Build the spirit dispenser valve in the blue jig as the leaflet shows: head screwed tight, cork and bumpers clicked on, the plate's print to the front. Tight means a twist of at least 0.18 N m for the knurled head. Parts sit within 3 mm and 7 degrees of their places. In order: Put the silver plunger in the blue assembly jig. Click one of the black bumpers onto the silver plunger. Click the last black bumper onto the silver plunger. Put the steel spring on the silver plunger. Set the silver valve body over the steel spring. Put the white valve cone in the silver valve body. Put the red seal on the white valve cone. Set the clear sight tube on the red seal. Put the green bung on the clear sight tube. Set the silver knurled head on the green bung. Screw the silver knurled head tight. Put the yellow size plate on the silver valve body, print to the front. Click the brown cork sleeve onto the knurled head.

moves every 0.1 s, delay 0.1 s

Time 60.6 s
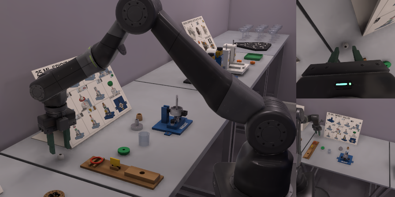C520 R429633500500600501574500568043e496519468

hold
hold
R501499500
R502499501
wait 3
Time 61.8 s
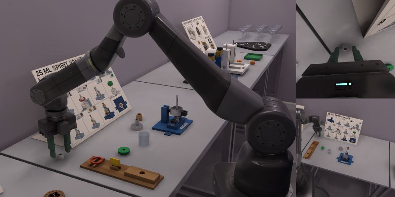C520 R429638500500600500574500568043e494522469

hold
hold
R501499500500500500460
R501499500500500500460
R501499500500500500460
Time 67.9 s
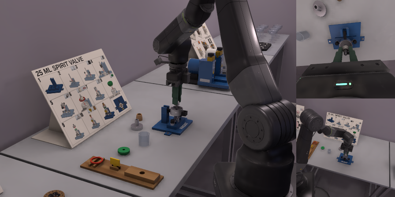C520 R529617563500600500546500589020e549495498

R501507499
R500504499
R500501499
hold
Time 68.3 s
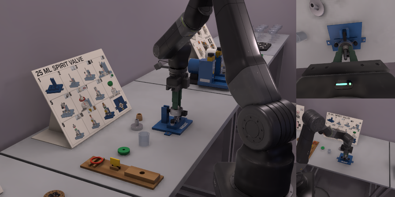C520 R529621563499600500546500589020e548496500

hold
R501499499500500500514
R501499499500500500511
hold
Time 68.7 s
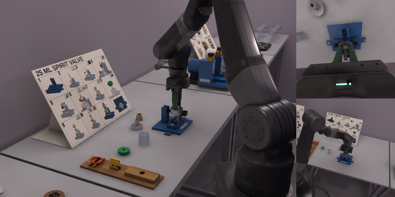C520 R529621563499600500546500589020e548496500

hold
hold
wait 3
R500496499
R500490499
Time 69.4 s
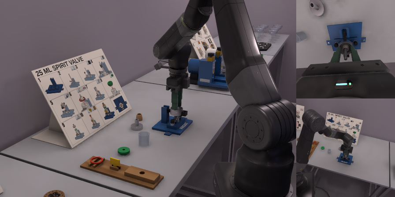C520 R529621563499600500546500589031e548496500

R500475499
R499461498
R493456491
R485460482
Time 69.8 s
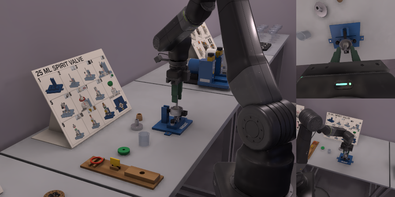C520 R529611563499600500546500589031e551493495

R475477472
R468495465
R465508462
R465512462500500500530
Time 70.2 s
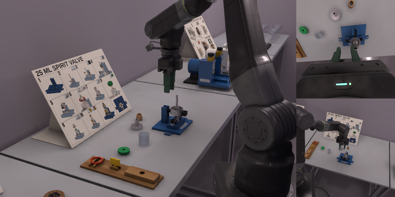C520 R519601552500600500546500589031e551488484

R466513461
R467513461
R466513462
R466513462
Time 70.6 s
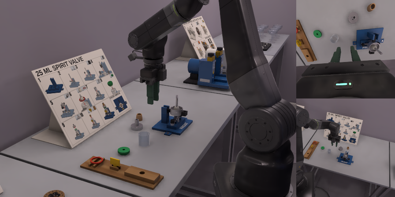C520 R504606536500600500546500589033e545488478

R466513462
R467513461
R466513461
R466513462
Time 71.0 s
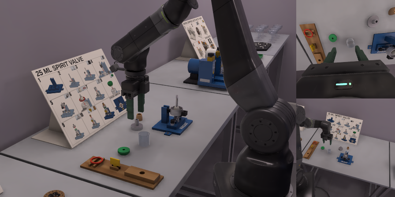C520 R489612520500600500546500589061e537490473

R466513462
R467513462
R467513462
R467513464
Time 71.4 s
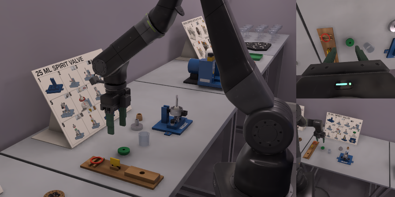C520 R472619502500600500546499589061e525494466

R473516470
R480519477
R489519486
R495518493
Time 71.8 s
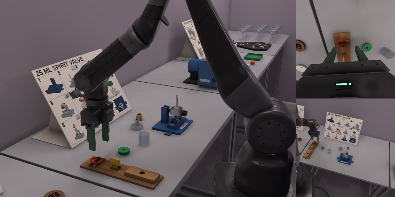C520 R462625491500600500546499589061e518498462

R499513498
R500508500
R501504500
R501502499
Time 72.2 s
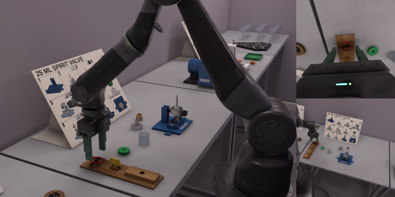C520 R460632489500600500546500589061e513502462

hold
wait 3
R501499500
R501499501
hold
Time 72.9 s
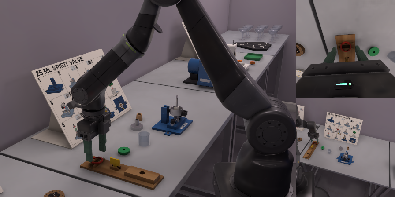C520 R460632489500600500546500589061e513502462

hold
hold
R502503500
R502506500
R501508500
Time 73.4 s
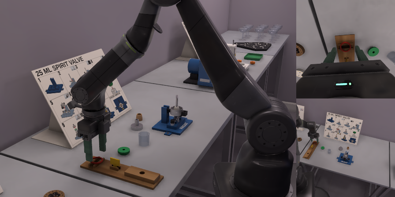C520 R460632489500600500546500589061e513502462

R501507500
R501506500
hold
R501501499
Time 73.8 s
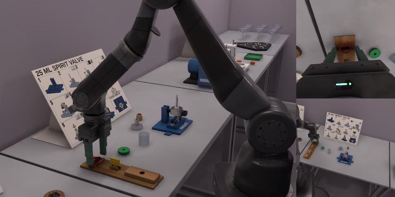C520 R461636489500600500546500589061e510504463

R501500499500499500460
R501500500500499500460
R500499500500500500460
R500499500500500500460
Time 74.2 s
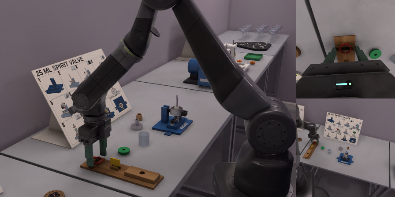C520 R461636489500600500545500589060e510504463

R501499499500500500461
hold
hold
hold
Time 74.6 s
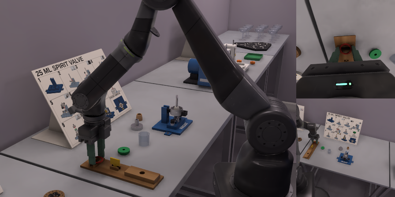C520 R461636489500600500545500589039e510504463

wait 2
R501495500
R501489501
R506476505
R512466512
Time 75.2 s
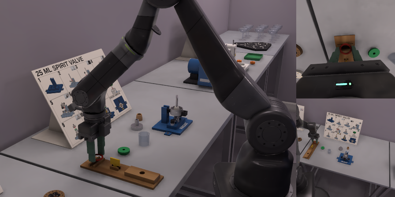C520 R461633490500600500545500589039e512503463

R523468523
R532477533
R536483538
R537485539
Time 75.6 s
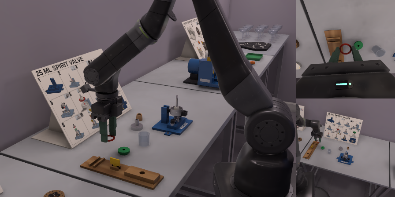C520 R471621501500600500545501589039e523495466

R537485539
R537485539
R537485539
R537485538
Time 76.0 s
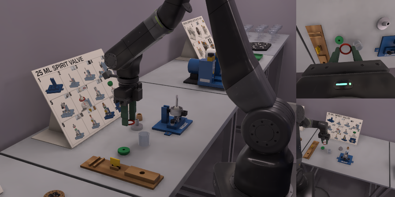C520 R487615518500600499545501589039e534491472

R537485538
R537485539
R537485539
R537485538
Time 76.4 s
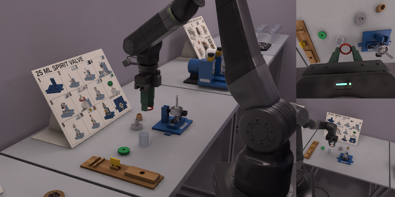C520 R505608537500600499545501589039e545488479

R536485538
R536485538
R536489539
R535497538
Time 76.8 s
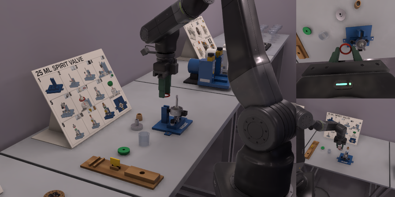C520 R521602554500600500545501589039e551489486

R528513529
R519526518
R509529509
R503524503
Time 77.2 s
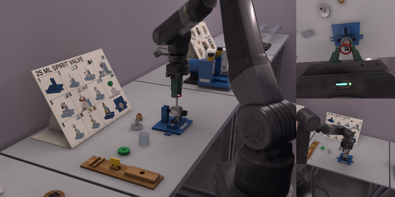C520 R529609563500600499545501589039e552492493

R500517499
R500510498
R500505499
R500502499
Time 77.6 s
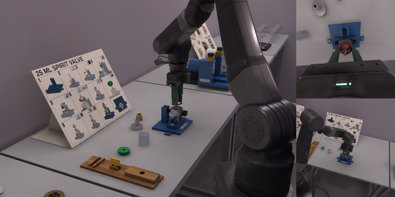C520 R530616563500600500545500589039e549495498

hold
hold
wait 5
R499504499
R499509498
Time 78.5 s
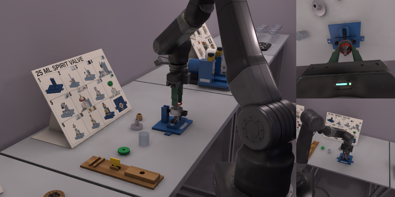C520 R529617563500600500545500589039e549495498

R500509498
R501506499
R501503499
R500502499
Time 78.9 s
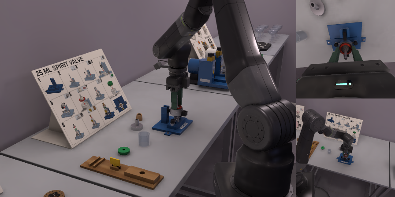C520 R529620563500600500545500589039e548496500

R500501499
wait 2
R501499499500500500515
R501499499500500500511
R500499499
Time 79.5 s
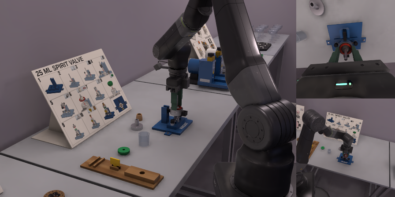C520 R529621563500600500545500589039e548496500

hold
hold
hold
hold
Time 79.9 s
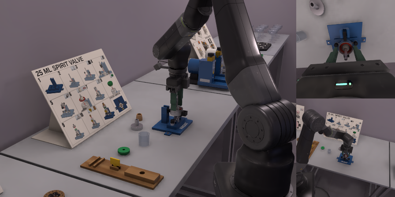C520 R529621563500600500545500589050e548496500

hold
R501496499
R501489499
R500473499
R498460497
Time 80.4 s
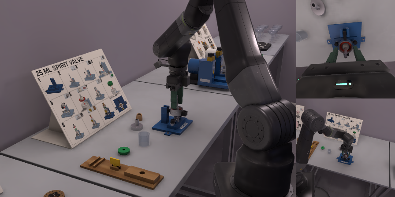C520 R529615563500600500545500589050e550494497

R491457488
R482465477500500500512
R474486467
R469508462
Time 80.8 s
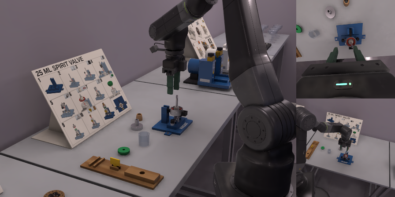C520 R524601557500600500545500589050e552489488

R467520460
R467522460
R468522460
R469522461
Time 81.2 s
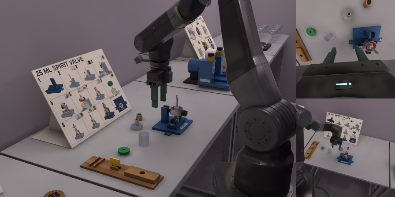C520 R508611538500600500545500589062e545489481

R473523466
R479524473
R487523483
R493521491
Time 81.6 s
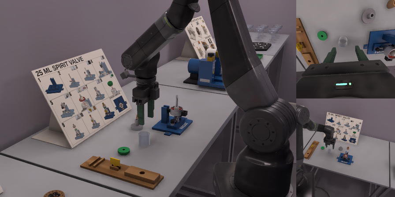C520 R499620527500600500545500589062e538491479

R498516496
R500510499
R501505500
hold
